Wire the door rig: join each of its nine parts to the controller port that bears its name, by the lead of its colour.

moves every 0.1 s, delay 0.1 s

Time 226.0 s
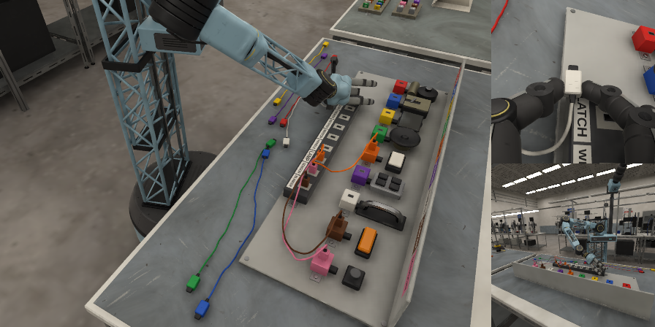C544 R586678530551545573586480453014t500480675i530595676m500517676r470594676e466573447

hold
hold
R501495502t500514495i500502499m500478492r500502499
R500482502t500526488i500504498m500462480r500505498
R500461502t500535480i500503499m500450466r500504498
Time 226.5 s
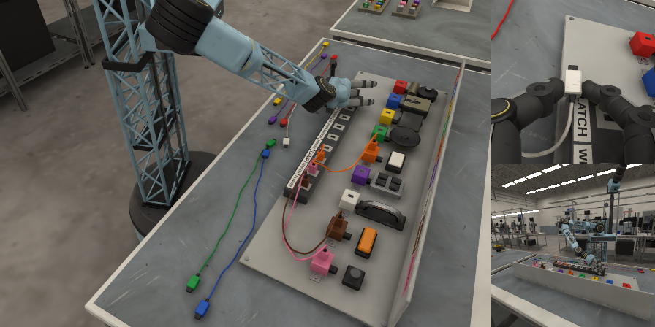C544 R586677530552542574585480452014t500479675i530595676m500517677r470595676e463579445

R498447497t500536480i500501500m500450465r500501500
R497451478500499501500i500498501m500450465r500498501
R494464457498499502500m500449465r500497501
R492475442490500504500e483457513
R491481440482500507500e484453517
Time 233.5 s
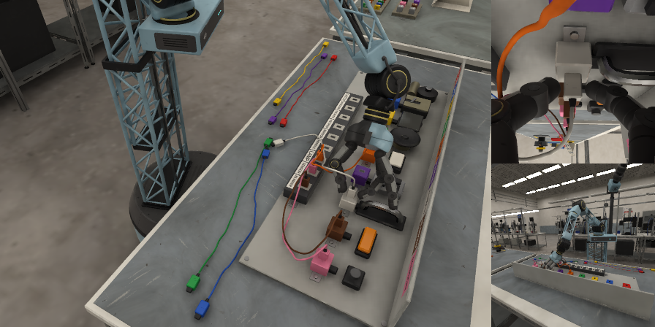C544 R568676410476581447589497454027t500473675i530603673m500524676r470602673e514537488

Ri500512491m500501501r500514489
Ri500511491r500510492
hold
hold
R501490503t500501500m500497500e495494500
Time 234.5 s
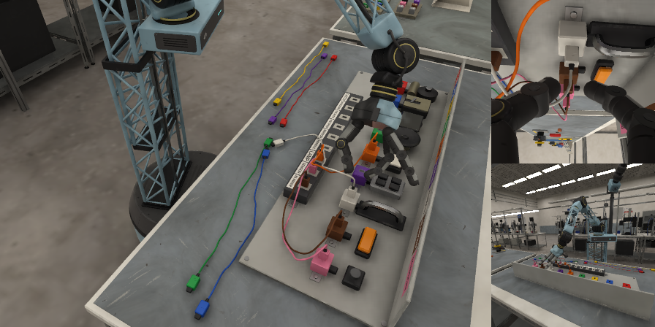C544 R571658415476582448590498457027t500473675i530624657m500524677r470624658e510528492

R504449518512479510500e472474503
R501458518514475511500t500499500e472477501
R493473523514473511500e471480500
R485483527514472511500e469480500
R479493529514472510500e468482499
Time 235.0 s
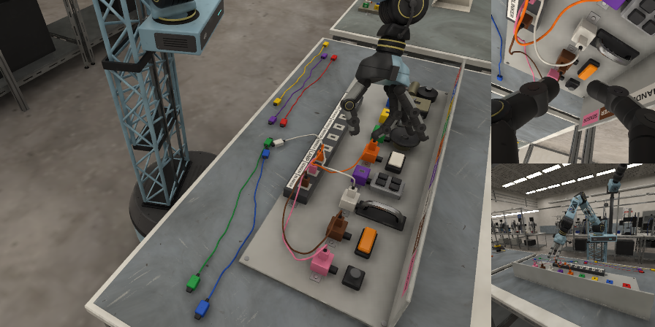C544 R571637426481588457598520498030t500472676i530624657m500526678r470625657e495514494

R475499529514472509500e468483498
R473504528513471508500e468486497
R473506528513471507500e468488496
R473508528512470507500e468491495
R473509527512470506500
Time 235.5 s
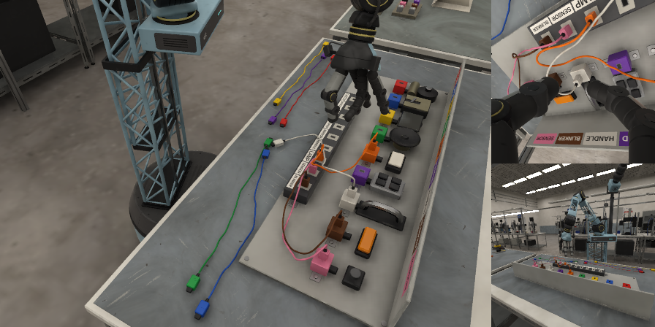C544 R558637441487594469581528551031t500472676i530624657m500526678r470625657e479505494

R473511527512470505500
R473511526512470504500
R473513526511469503500
R474516525510469503500e469502487
R475519524510469502500
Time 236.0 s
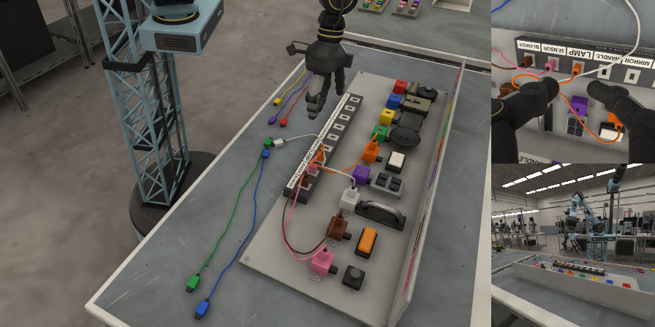C544 R545643455494598481539520590031t500472676i530624657m500526678r470625657e464502492

R476521523510469501500
R477523521509469500500
R478526521509469499500
R479533520508470498500e474523471
R479540520507471498500
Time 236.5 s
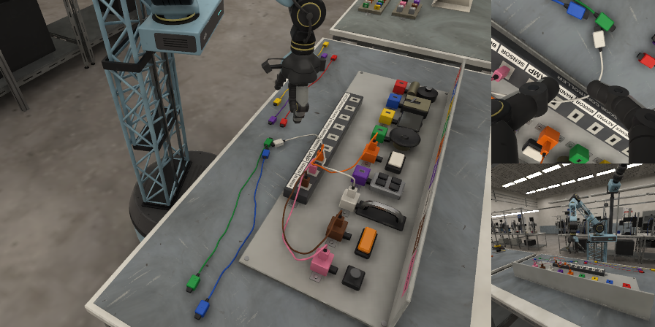C544 R533655466500600495484505599031t500472676i530624657m500526678r470625657e450506483

R482544518505478498500
R485544516504486498500
R490534511502494499500
R493523507
R497511503e504506496
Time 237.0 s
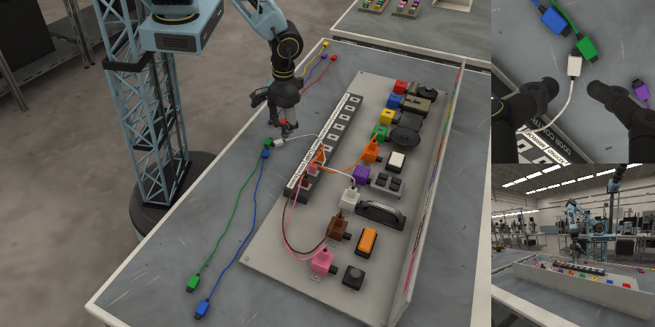C544 R526674474503600502457500590031t500472676i530624657m500526678r470625657e446518471

hold
hold
hold
R502506501499501500500
R503512501499503500500
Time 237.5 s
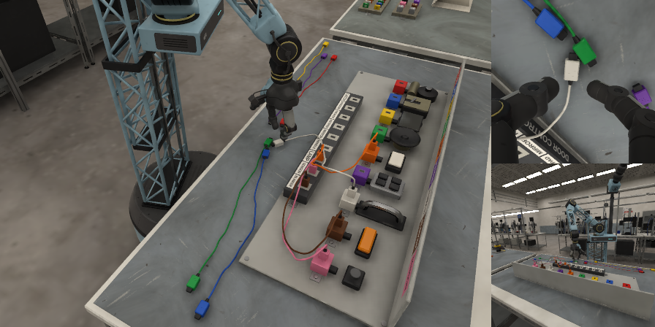C544 R525677474503600502458500591031t500472676i530624657m500526678r470625657e447520469

R503517501499503500500
R502517501499503500500
R500515500
R500512500
R500508500
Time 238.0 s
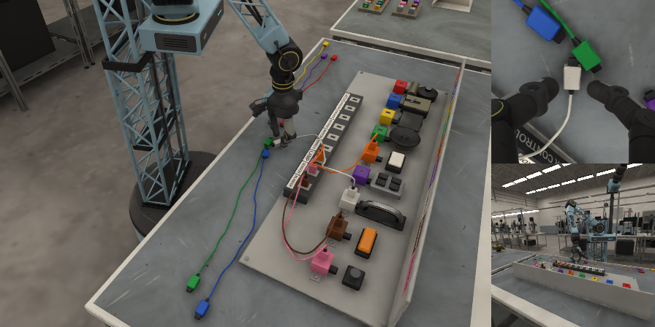C544 R526684475503600500461501592031t500472676i530624657m500526678r470625657e454523468

R500505500
hold
R500501500
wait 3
R500501501
hold
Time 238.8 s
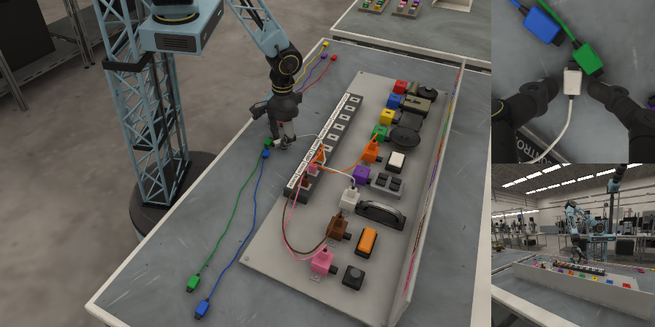C544 R526687475503600500461501592031t500472676i530624657m500526678r470625657e455524467

R500501500
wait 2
Rt500503500m500497500
Rt500505500m500496500
hold
Rt500505500m500496500
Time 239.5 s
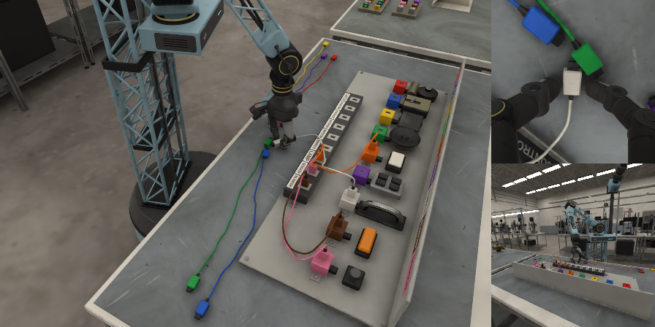C544 R526687475503600500462501592026t500475676i530624657m500524678r470625657e455525467

Rt500505500m500496500
hold
Rt500505500m500496500
Rt500501500m500500501
Rt500504499i500498502m500493498r500498502
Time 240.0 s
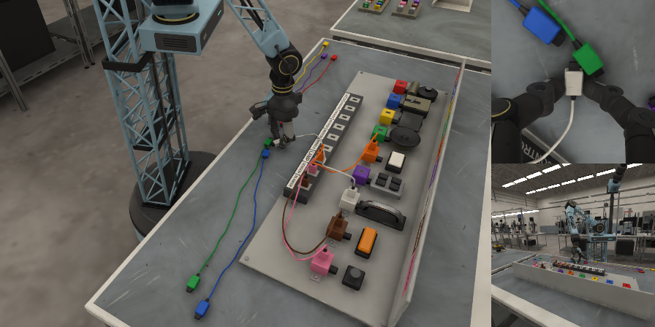C544 R526687475503600500461501592018t500479676i530624657m500520678r470625657e455524467

Rt500508497i500493506m500486495r500494505
Rt500512495m500481492r500493506
Ri500492506m500483493r500492506
Rt500513495i500492506m500482493r500492506
Ri500492506r500492506
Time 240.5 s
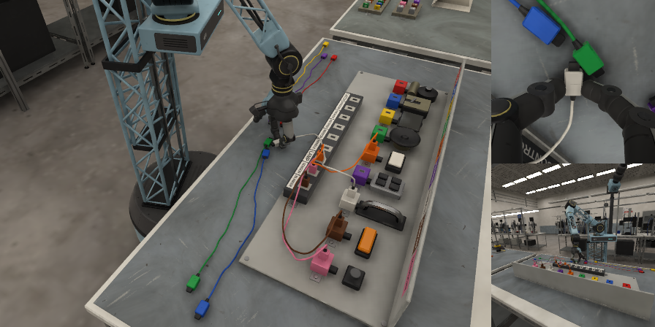C544 R526687475503600500461501592014t500480675i530617663m500518677r470617663e455524467

Ri500492505r500492505
Ri500492505r500492505
Rt500512496i500492505r500492505
Ri500492505r500492505
Ri500492505r500492505
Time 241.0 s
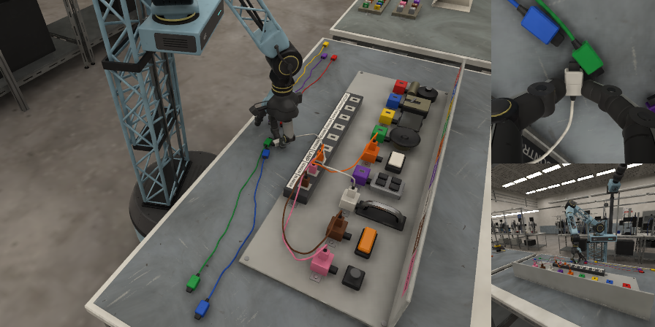C544 R526687475503600500461501592014t500481675i530606670m500518677r470611667e455525467

R500499500
R501491500i500496502r500492505
R501480499499501499500e490486509
R503469500500508500500r500492504e486481513
R504464501501517501500i500499500r500492504e487479516
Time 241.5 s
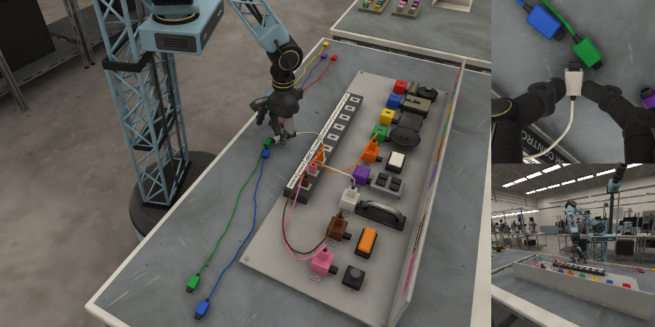C544 R526684475503600500462501592014t500481676i530598676m500518677r470603672e453522468

R505472501502525501500e495481516
R504483501503531500500
R503490500503533500500i500498501r500497501
R504491501502533500500
R504491501502533500500
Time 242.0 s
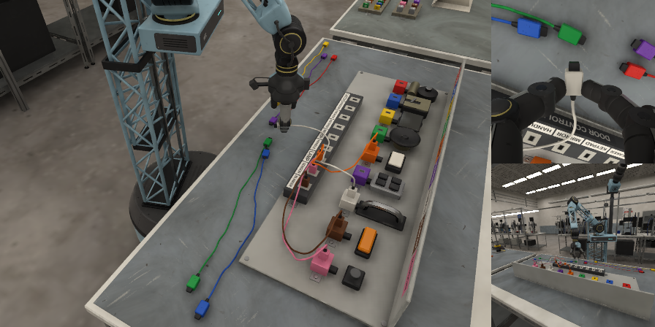C544 R528671475503600503511497599014t500481676i530596676m500518677r470595676e451513476

R504491502502533499500
R504492500502533499500e507487514
R504492501501533499500e508488515
R505492502501533499500
R505493502501533499500
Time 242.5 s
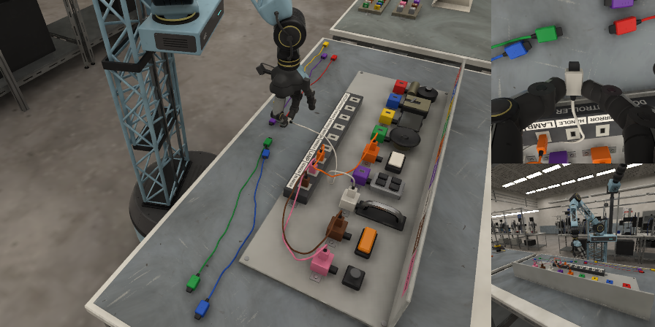C544 R530667476506600503561494579014t500481676i530595677m500518677r470594676e456506484

R506493502501533498500
R507494502501532498500
R507494502501532498500
R507494502501533499500
R507495503502533498500
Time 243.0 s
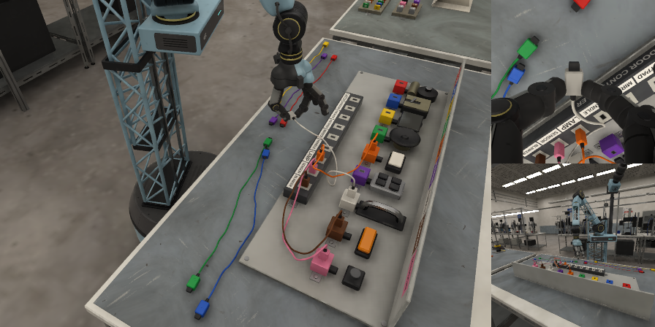C544 R534663477510599500596490526014t500481676i530595677m500518677r470594676e462500494

R508496503502533498500
R508497503503533498500
R511498503503532497500
R519500505506528494500
R528504508509522490500
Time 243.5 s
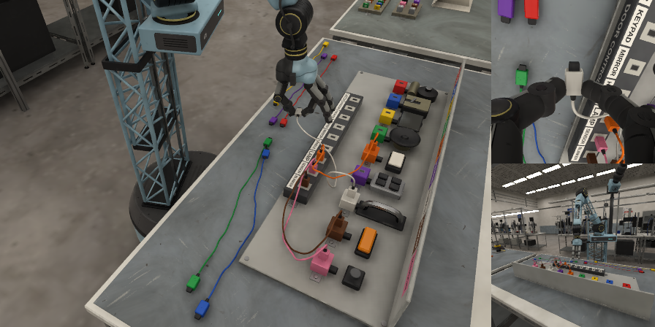C544 R539662478513599498594487468014t500481676i530595677m500518677r470594676e470496503

R536513509507513491500
R540520510503505494500
R535521512
R524515508500500498500
R510508503
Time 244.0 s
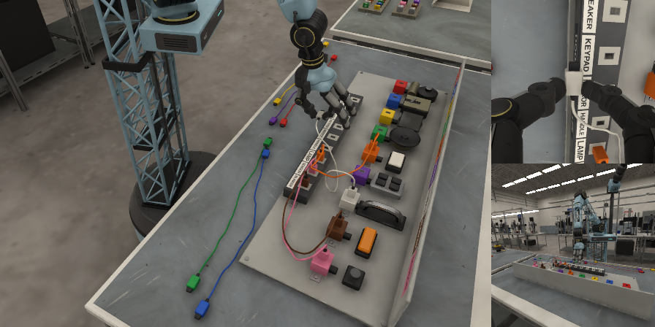C544 R557669483523597503586481452014t500481676i530595677m500518677r470594676e479503497

hold
hold
hold
hold
R503501504
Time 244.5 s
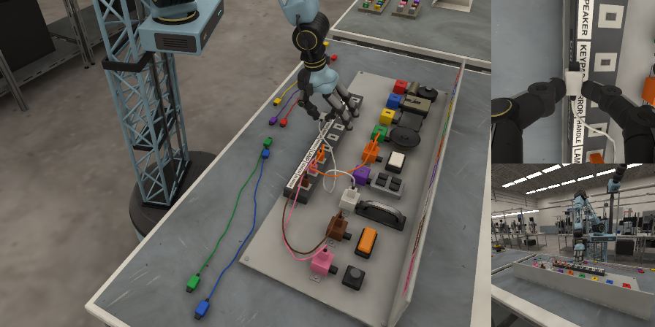C544 R558671484524597503585480452014t500481676i530595677m500518677r470594676e482505497

R506503508501500499500
R508507509
R507509507501501499500
R505509505
R502507502
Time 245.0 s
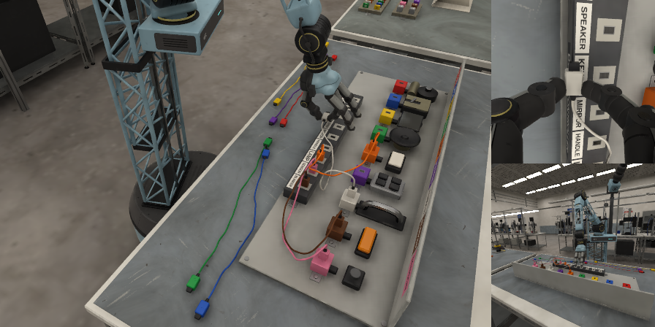C544 R561673487526597504585480451014t500481676i530595677m500518677r470594676e485506496

R501505500
R501504499501500500500
R500504500504499498500
R499503499507498496500
R498502498509498494500
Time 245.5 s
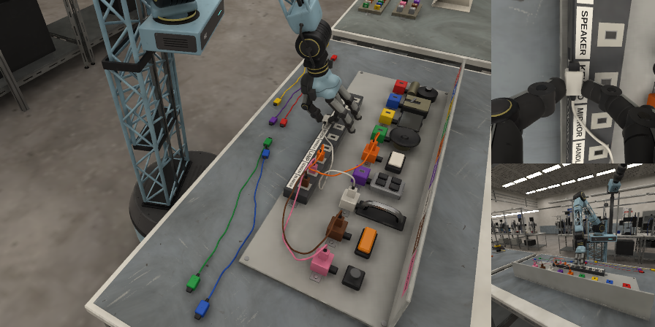C544 R562676488527596507585480451014t500481675i530595677m500518677r470594676e485509493

R499502498511498494500e461525455
R499503499512497493500
R499503498513497492500e456536453
R499504498515497491500
R500505498516497491500e452551453
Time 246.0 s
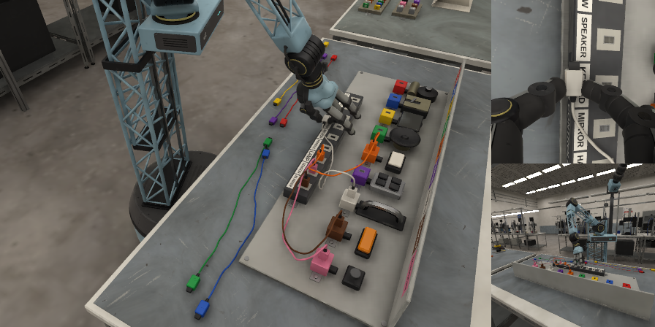C544 R561676487537589526585480451014t500481675i530595677m500518677r470594676e467521472

R500506498517496490500e454556457
R500506498518496490500e458557462
R500506498518496490500e460562465
R500507499517496490500e462566469
R501508500517496490500e467567474
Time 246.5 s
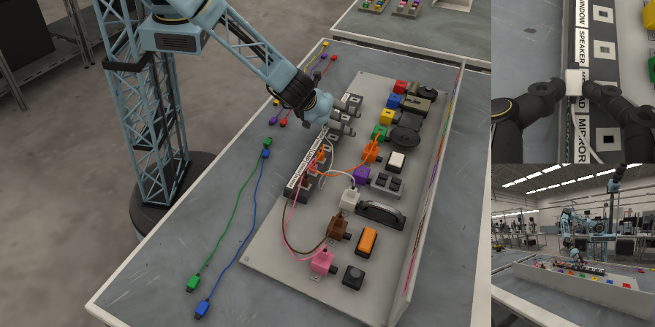C544 R561677486547571553585480451014t500481676i530595677m500518677r470594676e445547452

R501509500517496490500
R501509500518496490500
R501509500517497491500
R501508501511498494500
hold
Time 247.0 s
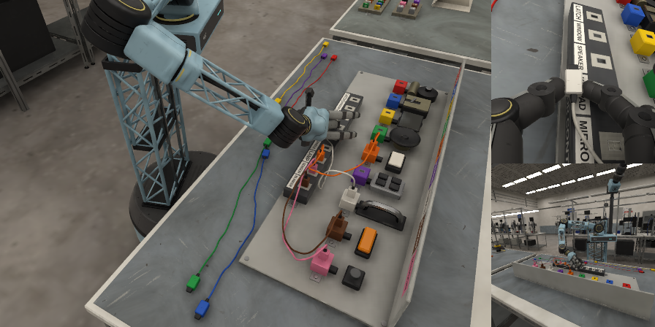C544 R561678486553544572584479450014t500481676i530595677m500518677r470594676e430579442

hold
hold
hold
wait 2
R500495503t500516493i500502499m500477490r500503499
R499485503t500527487i500505497m500461479r500505498
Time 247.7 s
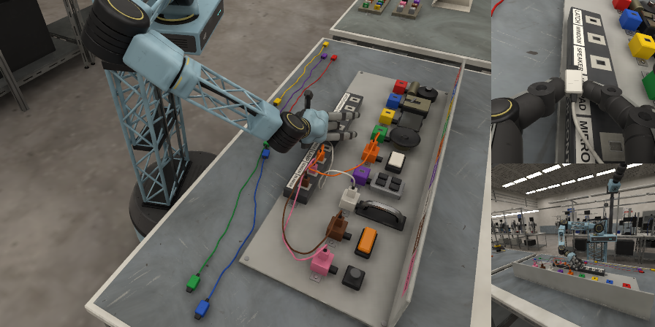C544 R562678486554542573584479450014t500481676i530595677m500518677r470594676e429584442

R500471498496500503500t500532483i500503498m500454472r500504499
R500464490491500505500t500532483i500501499m500453471r500501500e506445511
R500469488482500508500t500534481i500498501m500451468r500498501e508435516
R500480490476501510500t500536479m500448464e509437519
R500486491474501510500i500498501r500497501e514438522
